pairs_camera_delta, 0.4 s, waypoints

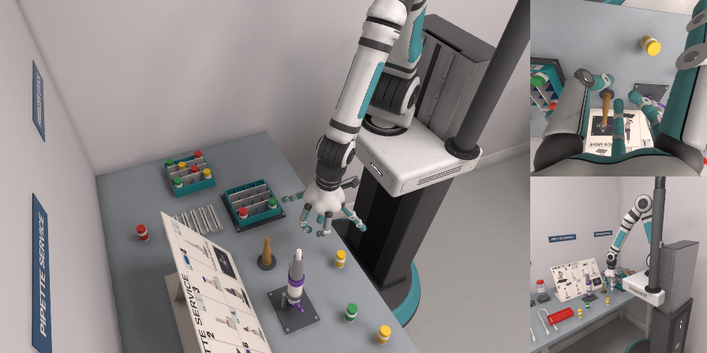R 139 131 1019, -8 76 65, -42 56 -71, 33, tips 0 -24 147, 113 -37 129, 14 20 146, -14 20 146, -111 -36 131. Base. Camera 947, 0 -71 -71

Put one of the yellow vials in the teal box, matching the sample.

position x=+70 y=+40 z=-14 rotation rx=+4.8 ry=-1.7 rz=-7.5 grip=+1 thumb thumb_x=+0 thumb_y=+0 thumb_z=+0 index index_x=-1 index_y=+1 index_z=+1 middle middle_x=+0 middle_y=+0 middle_z=+0 ring ring_x=+0 ring_y=+0 ring_z=+0 little little_x=-2 little_y=-1 little_z=-3 | base forward=+0 left=+0 turn_left=+0.0
